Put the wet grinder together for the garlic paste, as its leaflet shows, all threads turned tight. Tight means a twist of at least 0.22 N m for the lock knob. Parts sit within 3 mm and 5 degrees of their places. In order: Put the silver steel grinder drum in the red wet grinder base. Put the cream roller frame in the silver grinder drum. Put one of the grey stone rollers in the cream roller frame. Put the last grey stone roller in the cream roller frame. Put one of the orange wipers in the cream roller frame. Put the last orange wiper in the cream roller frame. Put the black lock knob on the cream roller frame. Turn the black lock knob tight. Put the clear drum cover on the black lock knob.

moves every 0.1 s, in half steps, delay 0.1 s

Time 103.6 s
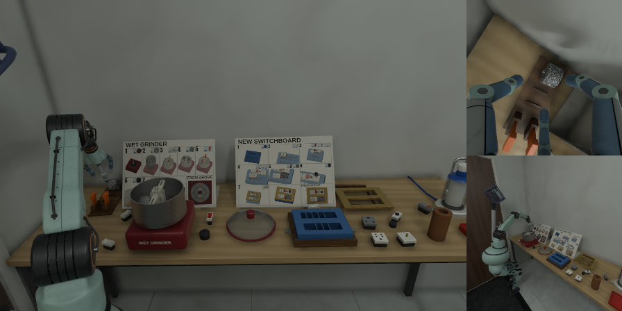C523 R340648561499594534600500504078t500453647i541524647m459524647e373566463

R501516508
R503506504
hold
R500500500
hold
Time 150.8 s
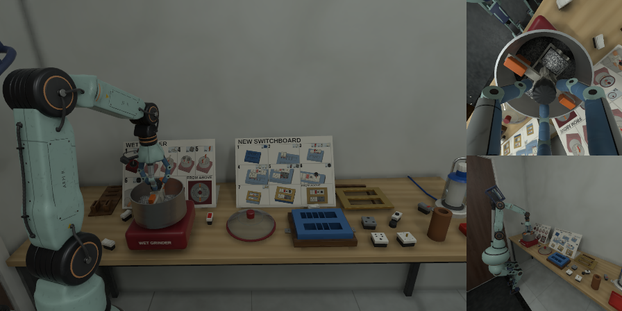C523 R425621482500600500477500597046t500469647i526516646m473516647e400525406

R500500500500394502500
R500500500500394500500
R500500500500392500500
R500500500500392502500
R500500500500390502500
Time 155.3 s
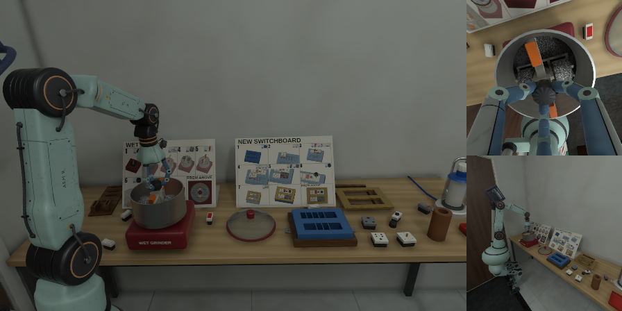C523 R425622482500600500561500420032t500476646i521512646m479512647e400525406

R500498500500584498500
R500498500500564500500
R500498500500548500500t500523488i472486483m528481481
R500498500500528500500t500519492i477489488m522484487
hold
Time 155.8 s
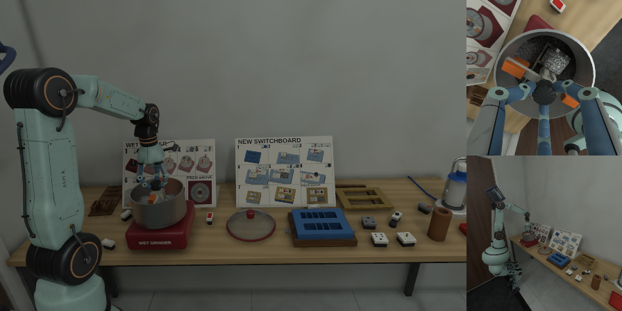C523 R425622482500600500501500400032t500476646i521512646m478512647e400525407

hold
Rm523484486
hold
R500496500
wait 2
Rt500510496i488494495m512492494
Rt500499500i500499500m501500500
Rt500498500i502501500m498501500
R500498500500496500500t500496500i503502500m497502500
R500498500500474500500t500494499i505503499m495503499
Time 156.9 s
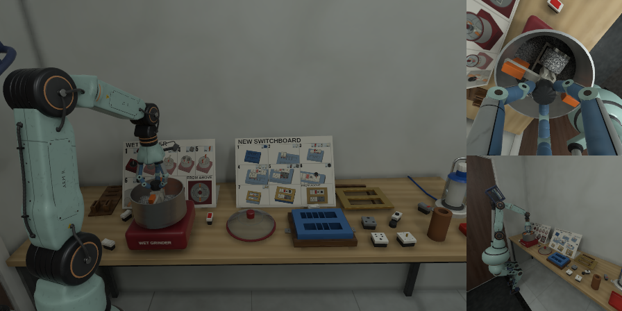C523 R425621482499600500499500400036t500474647i522513647m476513648e400525406

R500500500500448500500
R500500500500422500500t500497500m498502500
R500500500500402500500m500501500
R500500500500392502500
R500500500500390502500
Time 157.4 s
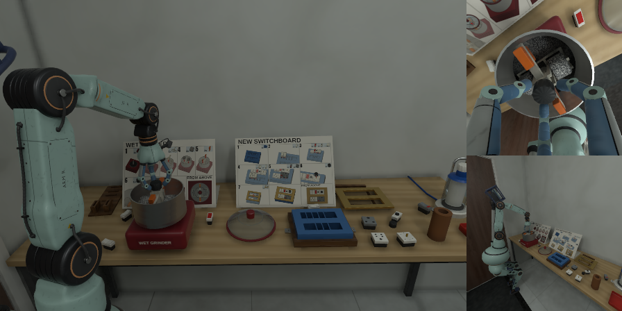C523 R425621482500600499554500416047t500468646i527516646m472516647e400525406

R500500500500392502500
R500500500500392502500
R500500500502394502500
R500500500502392502500
R500500500500390500500
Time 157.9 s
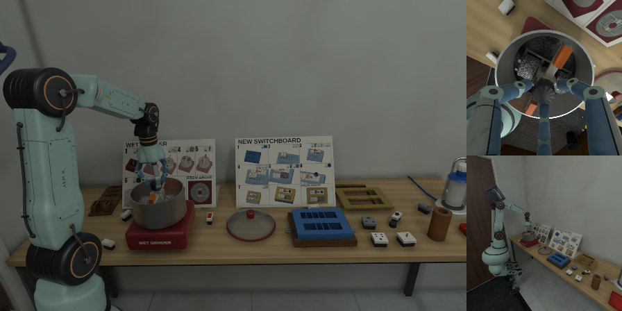C523 R425621482500600500600500504047t500468647i527516646m473516647e400525406

R500500500500392500500
R500500500500392502500
R500500500500392502500
R500500500500392502500
R500500500500392500500
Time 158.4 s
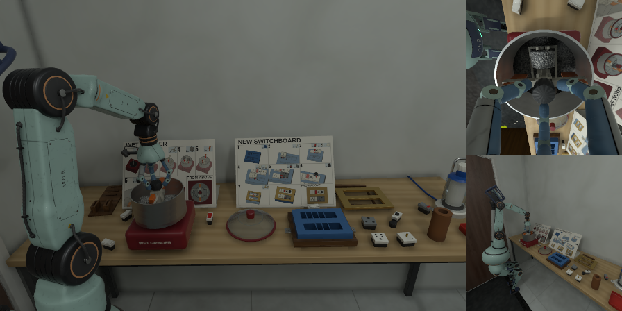C523 R425621482500600500547500588047t500468647i527516646m473516647e400525406

R500500500500392500500
R500500500500392502500
R500500500500392502500
R500500500500392500500
R500500500500392500500
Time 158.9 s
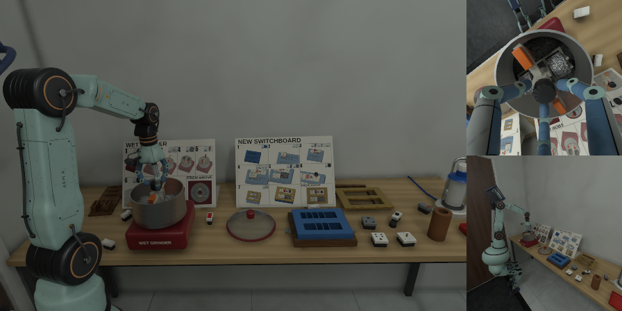C523 R425621482499600500448500585047t500468647i527516646m473516647e400525406

R500500500500390502500
R500500500500392502500
R500500500502392502500
R500500500502392502500
R500500500500394500500
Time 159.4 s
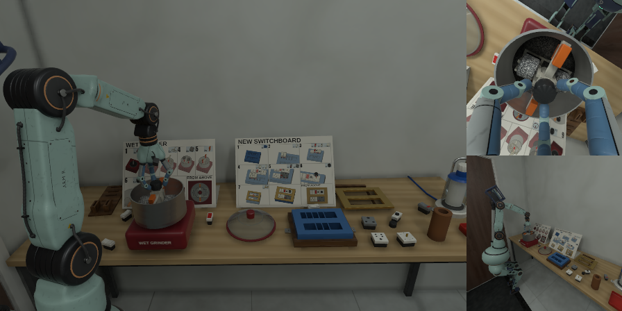C523 R425621482499600500400499498047t500468647i527516646m473516647e400525406

R500500500500404500500
R500500500500416500500
R500500500500434500500
R500500500500452502500
R500500500500474502500
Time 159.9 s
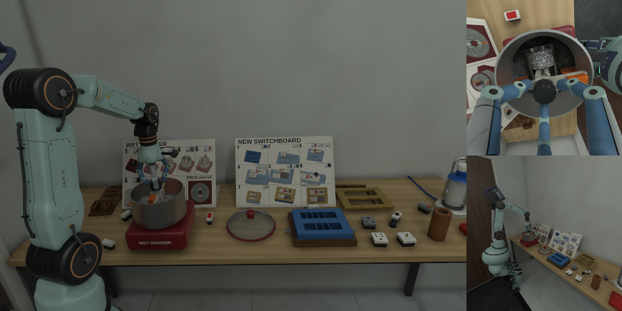C523 R425621482500600499435499424047t500468647i527516646m473516647e400525406

hold
hold
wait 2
R500502500
hold
hold
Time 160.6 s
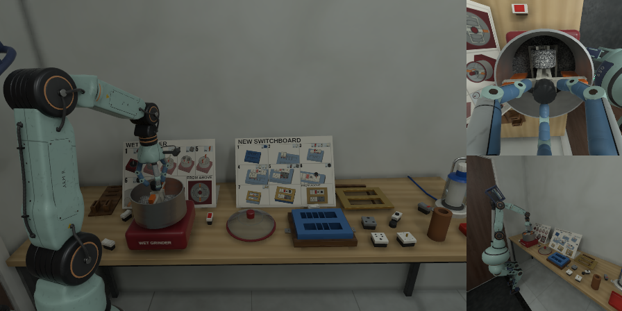C523 R425621482499600499444499417047t500468647i527516646m473516647e400525407

hold
Rt500512500i491494501m511494500
hold
Rt500512500i490494500m511493500
R500500500500504500500t500502499i498499499m503498498
R500502500500526498500t500511495i486492493m515491492
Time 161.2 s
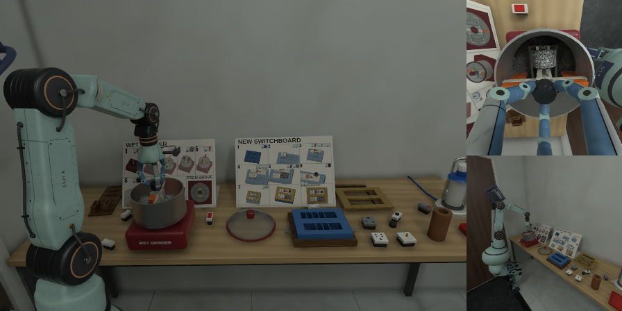C523 R425621482499600499444499417035t500476648i523513648m478513648e400525407

R500502500500552498500t500521489i474485484m526484483
R500500498500578500500t500527485i467482478m533480477
R500500498500598500500m531480478
R500500500500606498500
R500498500500610498500
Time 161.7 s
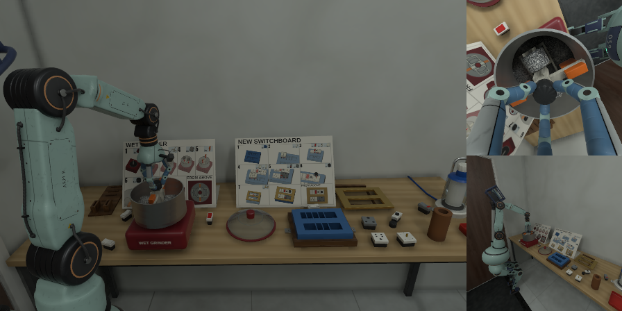C523 R426622482500600500408500461032t500477646i522512647m480513647e400525406

R500498500500608500500
R500498500500608500500
R500498500498610498500
R498498500498610498500
R500498500500606500500
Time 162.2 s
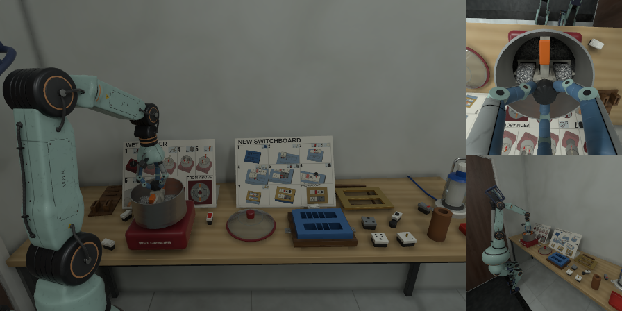C523 R426622481500600499420500560032t500477646i522512647m480513647e400525407

R500498500500608500500
R500498502500608498500
R500498502500610498500
R500498502500608498500i467484479m530480479
R500498502500608500500
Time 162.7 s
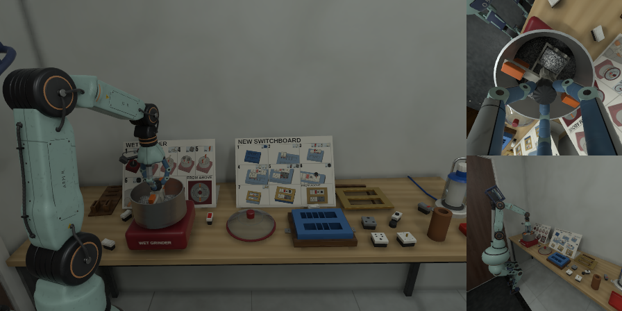C523 R425622481500600500511500599032t500477647i522511647m480513646e400525406

R500498502500608500500
R500498502498608498500
R502498502498608498500
R502498502500610498500
R502498500500608498500
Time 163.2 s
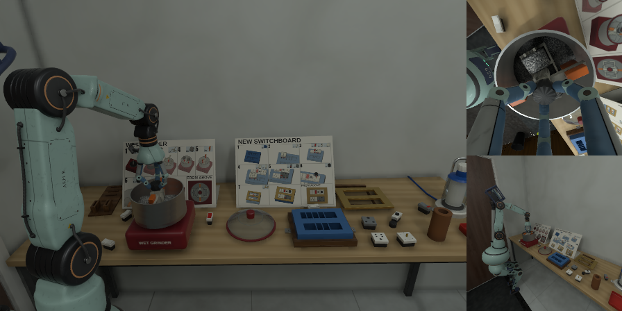C523 R425622482500600499591501541032t500476647i521512646m479512646e400526407

R502498500500608498500
R502498500500610498500
R502498500500610498500
R502498500500608500500
R502498500500608500500
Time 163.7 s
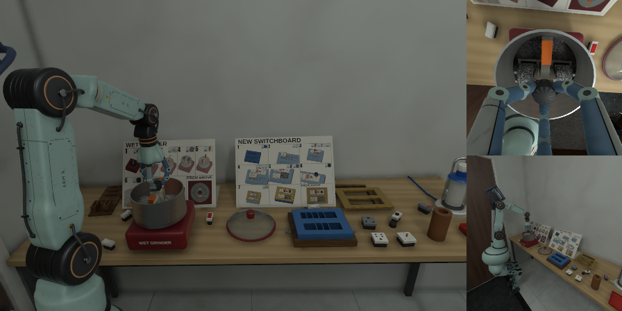C523 R425622482500600500582500443032t500476647i521512646m479512646e400525407

R502498500500598498500
R502498500498584498500
R500498500498566500500i469483480
R500498500500550500500
R502498500500528498500
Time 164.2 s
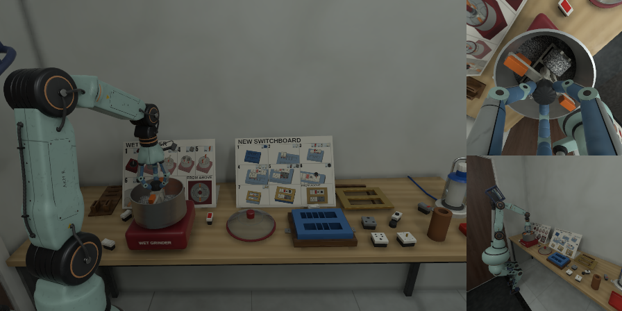C523 R425622482499600499512499401032t500477646i521512646m479512647e400526407

hold
R500498500500500500500
hold
Rt500520490i476486486m524484486
Rt500507498i491495497m509494497
Rt500499500i501500500m499500500
Rt500497500i503502500m498501500
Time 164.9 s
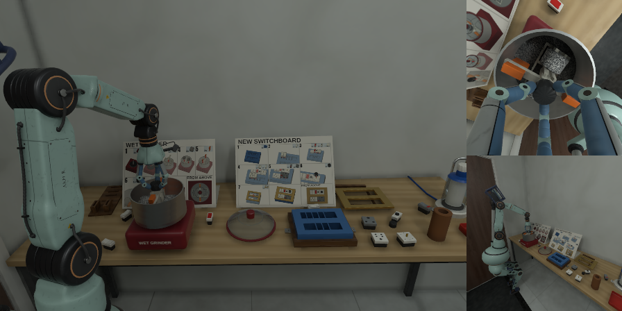C523 R425622482500600500499500400033t500476647i521513647m478513647e400525407

R500500500500494500500t500495499i504502499m496502499
R500500500500474500500t500494499i505503499m495503499
R500500500500448500500t500495500i504502500
R500500500500420502500i502501500m498501500
R500500500500402502500
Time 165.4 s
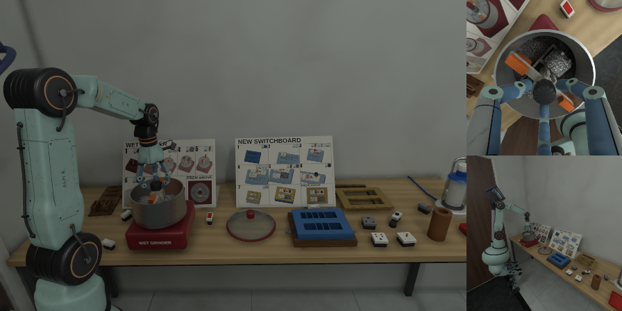C523 R425622482500600500528500404047t500469646i527516646m473516646e400525407

R500500498500396502500
R500500498500394502500
R500500500500392500500
R500500502502392500500
R500500500500390502500
